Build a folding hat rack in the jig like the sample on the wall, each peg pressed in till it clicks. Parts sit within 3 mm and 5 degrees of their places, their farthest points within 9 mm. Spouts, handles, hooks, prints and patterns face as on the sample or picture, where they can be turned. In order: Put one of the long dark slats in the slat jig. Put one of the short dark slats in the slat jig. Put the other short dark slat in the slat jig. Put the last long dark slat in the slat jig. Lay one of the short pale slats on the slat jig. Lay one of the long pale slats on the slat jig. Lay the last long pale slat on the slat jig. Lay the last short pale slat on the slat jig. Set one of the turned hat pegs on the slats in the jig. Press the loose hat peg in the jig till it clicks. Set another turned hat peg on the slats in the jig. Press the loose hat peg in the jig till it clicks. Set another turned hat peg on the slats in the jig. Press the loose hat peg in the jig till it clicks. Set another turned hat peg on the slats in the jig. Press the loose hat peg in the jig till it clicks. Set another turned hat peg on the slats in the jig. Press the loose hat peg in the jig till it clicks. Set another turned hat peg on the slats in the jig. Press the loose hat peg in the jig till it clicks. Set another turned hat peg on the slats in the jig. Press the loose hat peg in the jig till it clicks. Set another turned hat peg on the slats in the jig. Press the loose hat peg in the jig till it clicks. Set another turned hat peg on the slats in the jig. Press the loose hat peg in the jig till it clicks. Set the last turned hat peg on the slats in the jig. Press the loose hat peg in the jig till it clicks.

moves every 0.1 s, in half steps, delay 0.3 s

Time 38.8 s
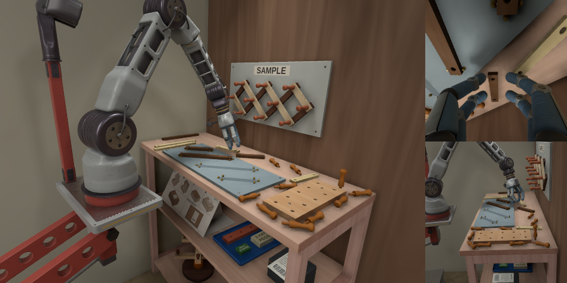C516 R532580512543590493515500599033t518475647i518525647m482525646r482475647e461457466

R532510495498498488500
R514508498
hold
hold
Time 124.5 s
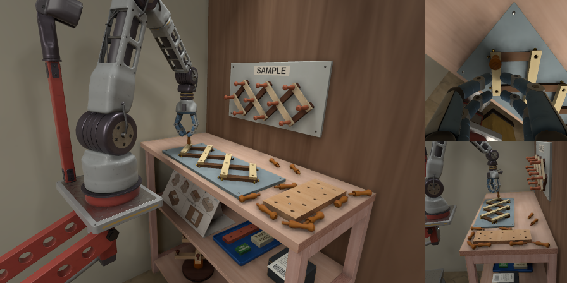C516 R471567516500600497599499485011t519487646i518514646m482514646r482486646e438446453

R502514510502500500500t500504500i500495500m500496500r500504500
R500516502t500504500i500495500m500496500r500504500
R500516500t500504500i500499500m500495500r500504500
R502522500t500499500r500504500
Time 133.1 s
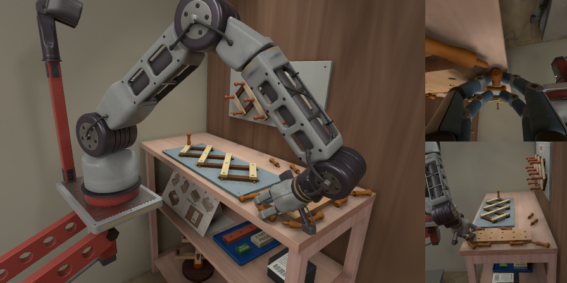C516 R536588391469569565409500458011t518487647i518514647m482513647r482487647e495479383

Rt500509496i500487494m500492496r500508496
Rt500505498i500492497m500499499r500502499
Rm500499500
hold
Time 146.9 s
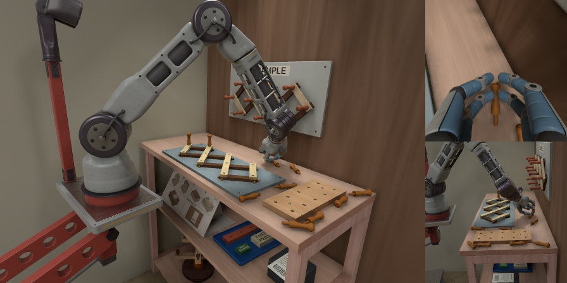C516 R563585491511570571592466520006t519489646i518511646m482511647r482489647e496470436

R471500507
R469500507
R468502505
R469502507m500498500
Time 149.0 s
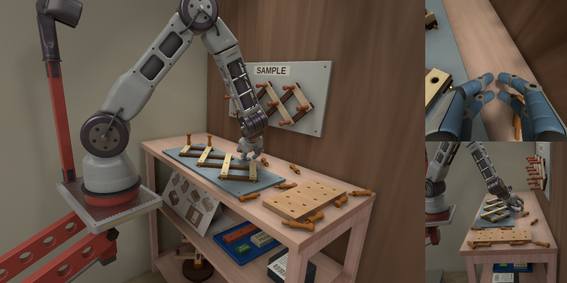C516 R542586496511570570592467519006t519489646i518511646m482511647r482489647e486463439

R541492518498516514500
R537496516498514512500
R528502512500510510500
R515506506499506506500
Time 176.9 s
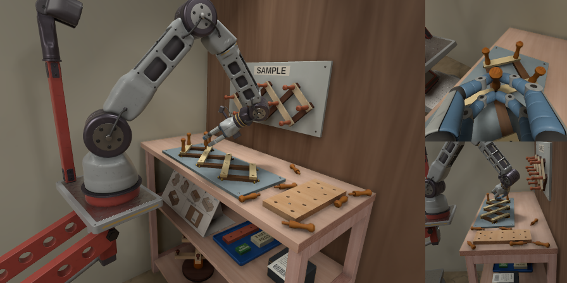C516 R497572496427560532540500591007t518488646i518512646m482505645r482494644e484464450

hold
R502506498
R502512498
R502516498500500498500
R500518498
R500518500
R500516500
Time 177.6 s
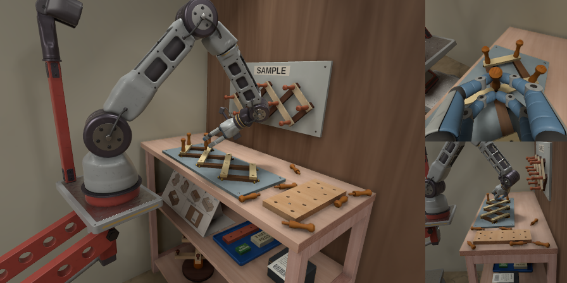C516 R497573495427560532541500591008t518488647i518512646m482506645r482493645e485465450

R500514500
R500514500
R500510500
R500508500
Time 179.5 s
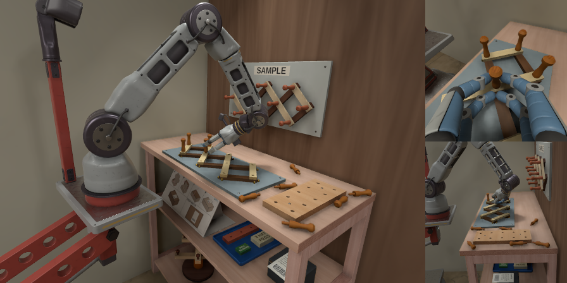C516 R497579495427561532541500591014t519485647i518515647m482508645r482490645e488468451

hold
Rm500502500r500498501
hold
hold
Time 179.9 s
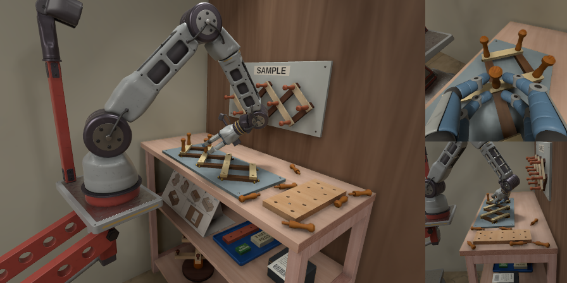C516 R497579495427561532541500591021t519482647i518518647m482518646r482482647e488468451

hold
R502500498500500498500
R511496494496500490500
R521492491491500483500
R525490490490500477500
R525492490491500479500
R515494494494500487500
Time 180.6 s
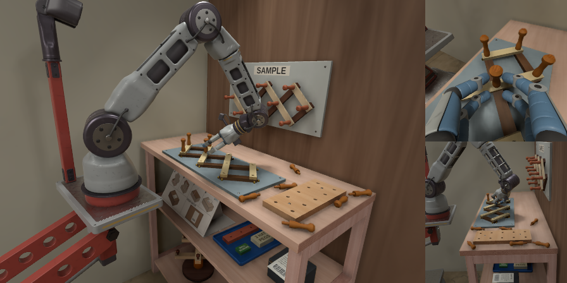C516 R499579494430565531541500591021t519482647i518518647m482519646r482482647e486466450

hold
hold
hold
R500490500494500491500t500504500i500497500m500497500r500504500
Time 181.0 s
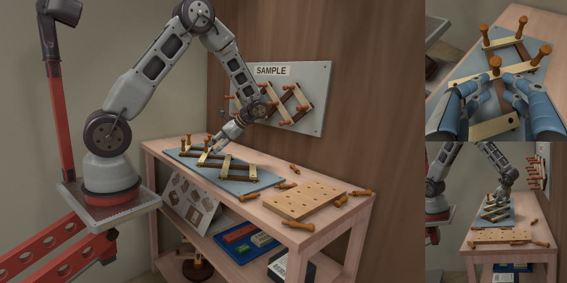C516 R503577492439574527541500591021t519482647i518518647m482519646r482482647e482463449

R500478500490500477500t500505500i500495500m500496500r500505500
R498464500484500462500t500505500i500495500m500496500r500506500
R496456501480500451500t500505500i500495500m500496500r500506500
R486456504477500447500t500505500i500495500m500496500r500506500
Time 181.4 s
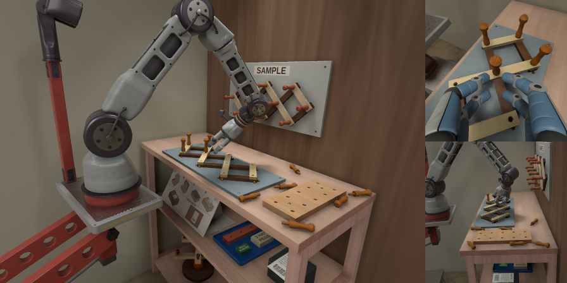C516 R503576492443578525541501591017t519484647i518517647m482517646r482483647e477459448

R477464508477500447500t500505500i500495500m500496500r500506500
R470474513478500451500t500505500i500495500m500496500r500506500
R468484513481500458500t500505500i500495500m500496500r500505500
R479500509490500473500i500495500m500496500
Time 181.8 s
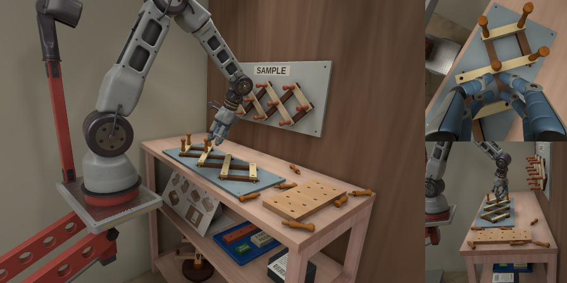C516 R502568492474596511541501591005t519490647i518511647m482513646r482490647e455448445

R490510504496500488500m500496501
R498516500m500495500
R498518500t500504498i500495498m500496498r500505498
R498526500t500506498i500494498m500496497r500506497
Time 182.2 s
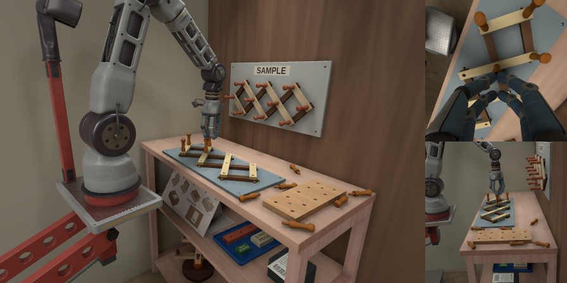C516 R498566494500600500541500591000t519494647i518507648m482509647r482495647e445445444

R500530498t500511495i500487495m500488494r500514493
R500530498t500516492i500481490m500481490r500522488
R500534498t500512495i500487495m500488494r500514493
R500534498498500498500t500508497i500492498m500492497r500509496
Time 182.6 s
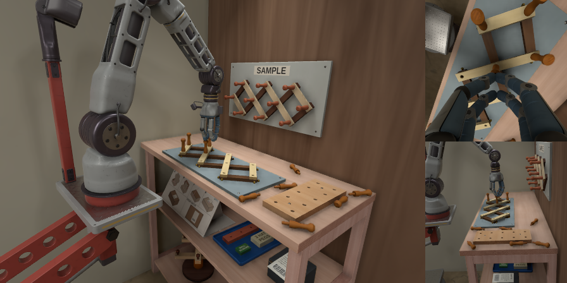C516 R498568495500600500541500591000t519493647i518505646m482508646r482495647e446445445

R500532498r500509496
hold
hold
R499510496t500505499i500494499m500493497r500507497
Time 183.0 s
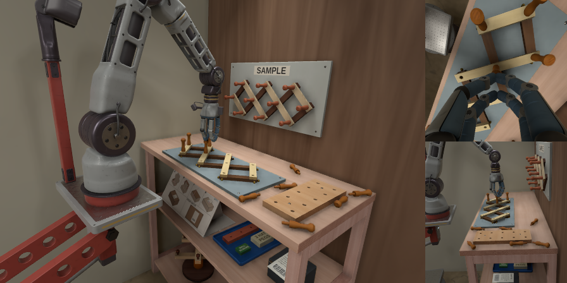C516 R498569495499600501541499591000t519495646i518505644m482508647r482496647e446445445

R499490496t500498500i500502501m500500499r500498499
R502486489498506498500t500491500i500511502m500508500r500489500
R507488483500514502500t500488500i500513501m500510500r500486500
R518494463501528506500t500490500
R531496442502542510500i500506500
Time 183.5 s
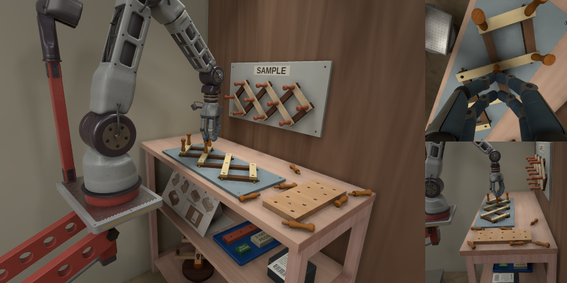C516 R498567494500600500541500591000t519492647i518506646m482509646r482495647e445445443

R542502422500558514500
R548506407499570516500
R553510400495574519500
R553510398493574519500
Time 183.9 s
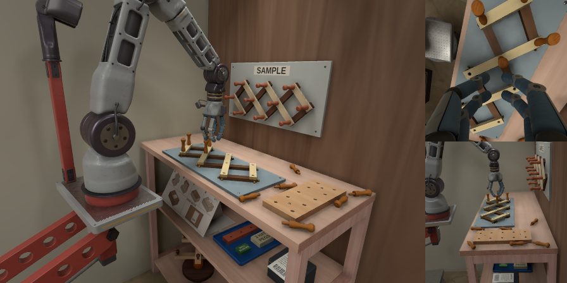C516 R502566484494600502563502578021t519481647i518518647m482518647r482482647e447444439

R553512400491574520500
R551510399489574520500
R551512399487572522500
R553510400483572523500
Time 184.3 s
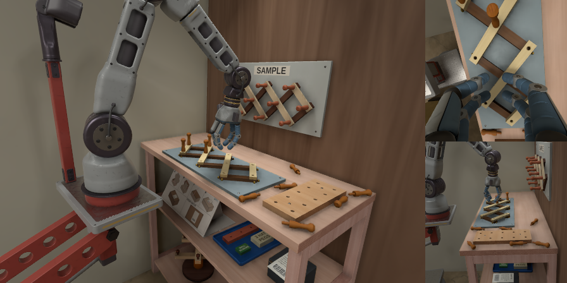C516 R512568463482598506593516533021t519481647i518518647m482518647r482482647e458447434

R553512400481572523500
R551512401479570524500
R551512401475568524500
R553512400474568526500
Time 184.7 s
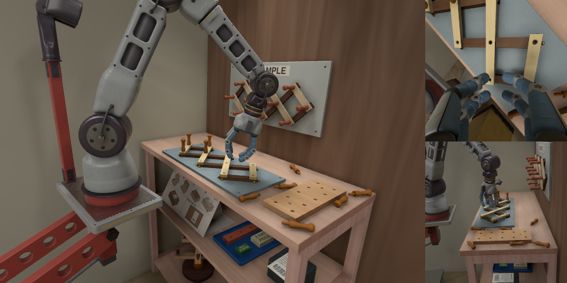C516 R523570441469595510592532477021t519481647i518519647m482518647r482482647e472452426

R553512398472568527500
R553512398470566527500
R551512401468564527500
R551512401466564528500
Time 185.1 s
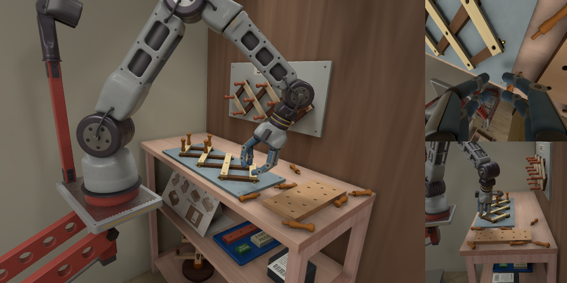C516 R534572418457589514559540430021t519481647i518519647m482518647r482482647e487462415

R551512401464562528500
R550514405464558528500
R543516416468550525500
R534518434473540521500
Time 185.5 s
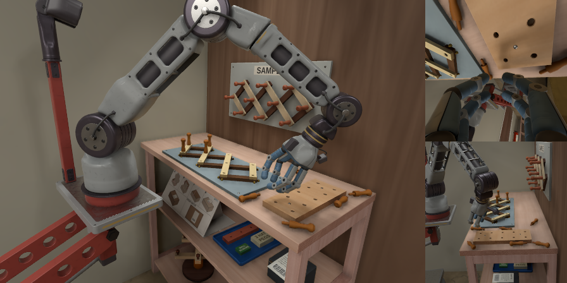C516 R543574399447583517516529406021t519481647i518519647m482518647r482482647e497473406

R521518456480526513500
R512516476489514508500
R507510491
R502506498498500500500
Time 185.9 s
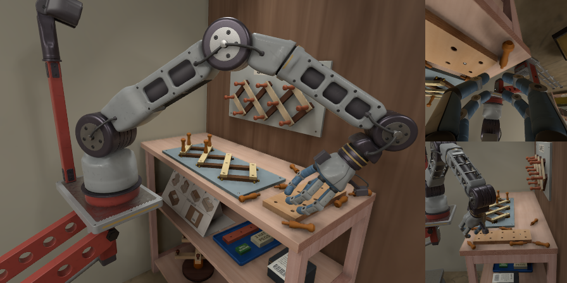C516 R552577381439576520475506403021t519481647i518519647m482518647r482482647e508490394

hold
hold
hold
R502506502501500504500
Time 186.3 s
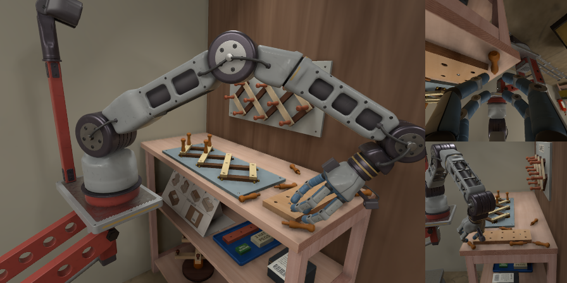C516 R553579377437575520469500405021t519481647i518519647m482518647r482482647e511495392

R502516502503502508500
R502526502504502510500
R502530502504502510500
R502528502503502508500
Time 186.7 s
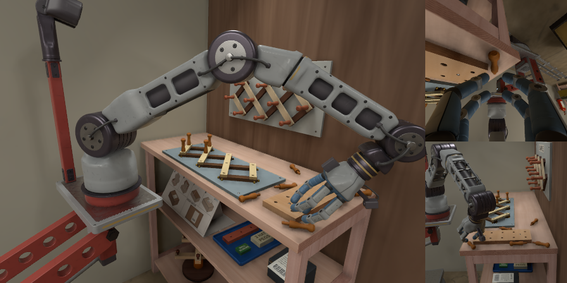C516 R553580377436574521469499405021t519481647i518519647m482518647r482482647e512497392

R502522500501500504500
R500516500
R500510500
hold
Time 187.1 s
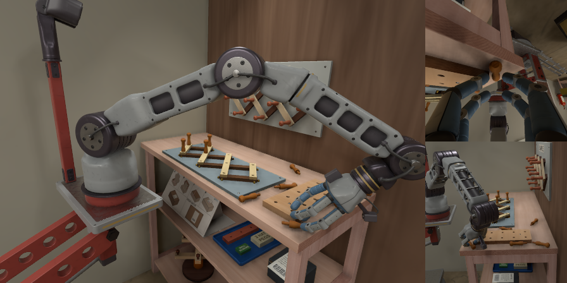C516 R554586378432570523467500405021t519481647i518519647m482518647r482482647e515504391

R500502500
hold
hold
Rt500502500i500498500m500498500r500502500
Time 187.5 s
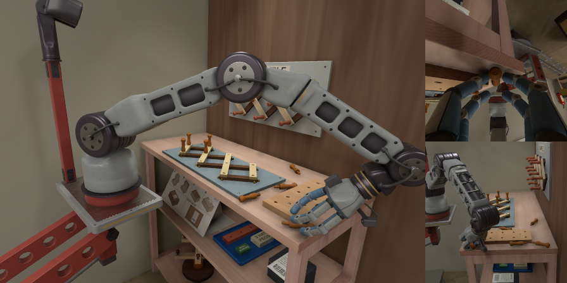C516 R554588378432569523468499405021t519481647i518519647m482518647r482482647e515505391

Rt500505500i500495500m500495500r500506500
R500502500t500505500
Rt500505500i500495500m500495500r500506500
Ri500497500m500498500r500502500
Rt500506498i500491497m500492497r500508497
Rt500511495i500484493m500485493r500515493
Rt500514493i500479490m500481491r500519490
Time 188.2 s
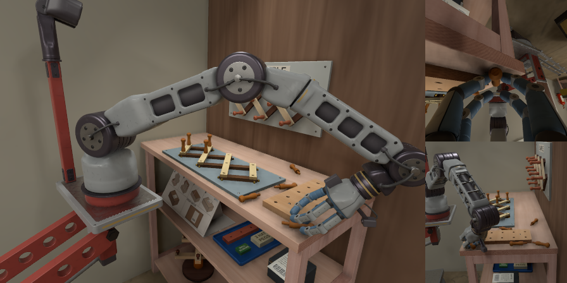C516 R554588378432569523468499405011t518487647i518514647m482513647r482488647e515505391

Rt500509496i500487495m500492497r500509496
Rt500505498i500492497m500498499r500503499
hold
Rm500497499
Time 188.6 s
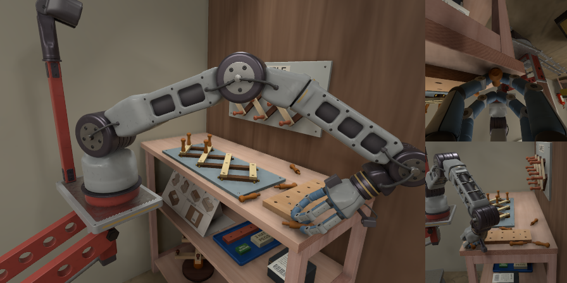C516 R554588378432569523468499405007t518489646i518512646m482506644r482495644e516505391

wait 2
R500500500
R500494500
R500488500502500500500
R499478504502498500500
R497468509504496497500
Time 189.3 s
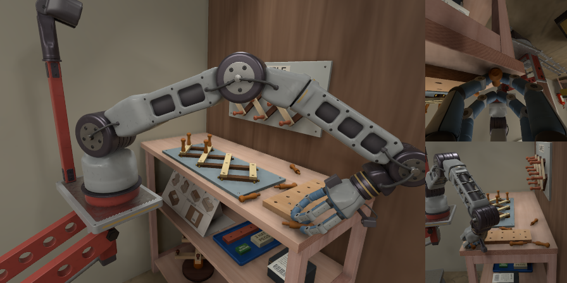C516 R554588378432569523468499405008t518488646i518512646m482507644r482494644e515505391

R492464528513490494500
R485468547525480490500
R477476571538470484500
R470482590547462478500
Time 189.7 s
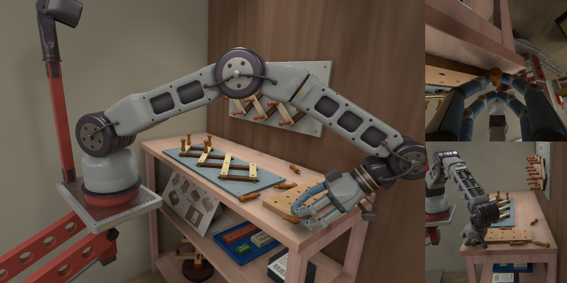C516 R553582379432570523470503405008t518488646i518512646m482507644r482494644e513500393

R466486603550456474500t500507497m500495498r500504498
R466488607552454471500t500508497i500489496m500494497r500506497
R466490607554454471500t500509496i500487495m500492496r500508496
R464490607554454469500t500511496i500485494m500490496r500510496
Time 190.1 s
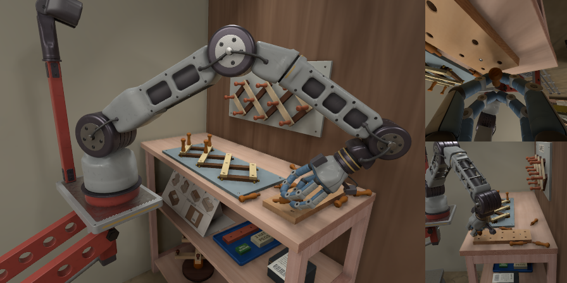C516 R548578396436572528497534406008t518488646i518512646m482507644r482494644e508486401

R464488607552454467500t500512495i500483493m500488495r500512495
R466488607550454468500t500513494i500482492m500487494r500513494
R466488607549452466500r500513493
R464488607549452464500
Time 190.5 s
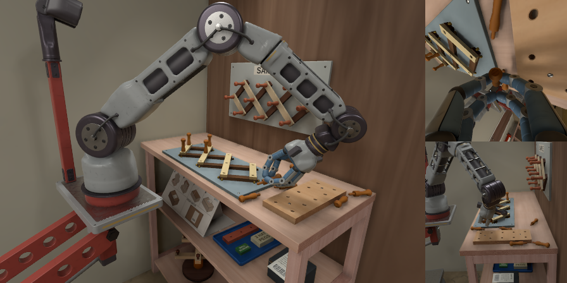C516 R541576420442574535538562431007t518489646i518512646m482506644r482495644e500474412

R464488607547452464500
R466490605545452463500
R466490605544452461500
R464488607544452461500
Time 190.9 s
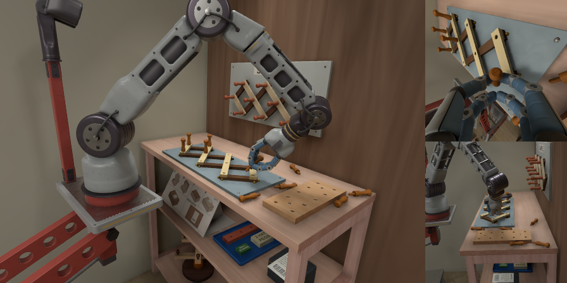C516 R534573444448575541573564476007t518489646i518512646m482506644r482495644e493466422

R464488607544452459500
R466490605542452459500
R470496592537458464500
R476502577529466469500
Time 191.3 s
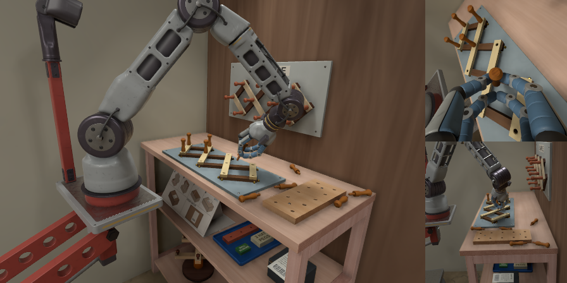C516 R527571468454575548589539524007t518489646i518512646m482506644r482495644e485461431

R484506553521476476500
R489510532512486486500t500508497i500487495m500493497r500507497
R496508513505494493500t500505498i500492497m500498499r500502499
R501504504
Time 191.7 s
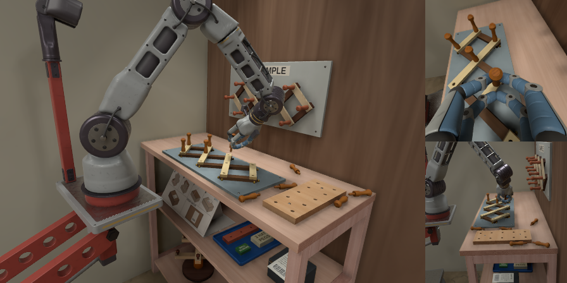C516 R521570487459574553583506555007t518489646i518512646m482506644r482495644e481459437

hold
hold
hold
hold
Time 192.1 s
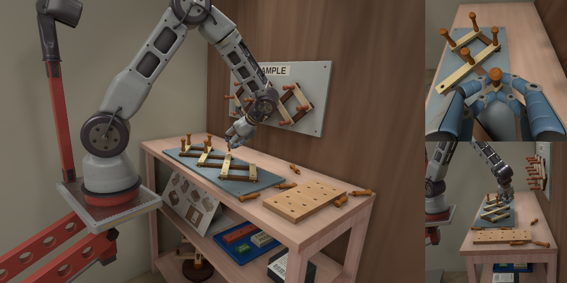C516 R521572490461575554581500559008t518488646i518512646m482507645r482494645e481459438

hold
R498504500
R498510500
R498516500
R498518500
R500518500
R500516500
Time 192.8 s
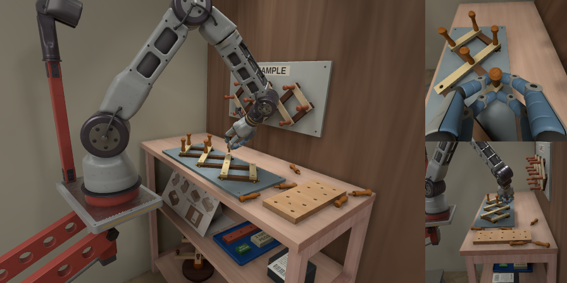C516 R520574490461574554581500559008t518488646i518512646m482507645r482494645e482460439

R500514500
R500512500
R500510500
R500508500
